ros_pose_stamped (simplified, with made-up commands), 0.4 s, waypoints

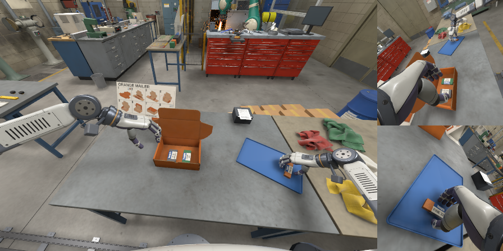R 418 -552 820, 0 0 -100, 65 76 0, 51, tips 15 14 124, 21 80 125, 4 80 125, -13 80 122, -28 82 109. L 436 136 1071, -12 -19 -97, -34 93 -14, 50, tips 15 -14 124, 21 -80 126, 4 -79 125, -12 -80 121, -28 -82 110. Base. Head -2 45. Camera 131 -3 1459, 71 -3 -70, -4 -100 0
right_pose: {position: {x: 0.4182, y: -0.5525, z: 0.8201}, orientation: {x: 0.348, y: 0.937, z: 0.000, w: 0.001}}
right_gripper: {position: 0.0505}
right_thumb: {thumb_x: 0.0149, thumb_y: 0.0141, thumb_z: 0.1240}
right_index: {index_x: 0.0214, index_y: 0.0797, index_z: 0.1251}
right_middle: {middle_x: 0.0040, middle_y: 0.0796, middle_z: 0.1250}
right_ring: {ring_x: -0.0126, ring_y: 0.0799, ring_z: 0.1218}
right_little: {little_x: -0.0277, little_y: 0.0818, little_z: 0.1093}
left_pose: {position: {x: 0.4362, y: 0.1358, z: 1.0711}, orientation: {x: 0.167, y: -0.979, z: 0.086, w: 0.076}}
left_gripper: {position: 0.0499}
left_thumb: {thumb_x: 0.0150, thumb_y: -0.0143, thumb_z: 0.1244}
left_index: {index_x: 0.0215, index_y: -0.0795, index_z: 0.1255}
left_middle: {middle_x: 0.0035, middle_y: -0.0789, middle_z: 0.1255}
left_ring: {ring_x: -0.0121, ring_y: -0.0798, ring_z: 0.1213}
left_little: {little_x: -0.0276, little_y: -0.0817, little_z: 0.1096}
base: {forward: 0.0000, left: 0.0000, turn_left: 0.000}
head: {pan: -0.043, tilt: 0.782}

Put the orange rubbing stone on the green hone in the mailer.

right_pose: {position: {x: 0.4183, y: -0.5526, z: 0.8203}, orientation: {x: 0.348, y: 0.937, z: -0.001, w: 0.001}}
right_gripper: {position: 0.0379}
right_thumb: {thumb_x: 0.0150, thumb_y: 0.0212, thumb_z: 0.1240}
right_index: {index_x: 0.0213, index_y: 0.0722, index_z: 0.1251}
right_middle: {middle_x: 0.0040, middle_y: 0.0720, middle_z: 0.1250}
right_ring: {ring_x: -0.0126, ring_y: 0.0714, ring_z: 0.1218}
right_little: {little_x: -0.0277, little_y: 0.0730, little_z: 0.1093}
left_pose: {position: {x: 0.4363, y: 0.1358, z: 1.0711}, orientation: {x: 0.167, y: -0.979, z: 0.086, w: 0.076}}
left_gripper: {position: 0.0500}
left_thumb: {thumb_x: 0.0148, thumb_y: -0.0140, thumb_z: 0.1248}
left_index: {index_x: 0.0216, index_y: -0.0800, index_z: 0.1253}
left_middle: {middle_x: 0.0036, middle_y: -0.0786, middle_z: 0.1253}
left_ring: {ring_x: -0.0121, ring_y: -0.0800, ring_z: 0.1213}
left_little: {little_x: -0.0277, little_y: -0.0819, little_z: 0.1096}
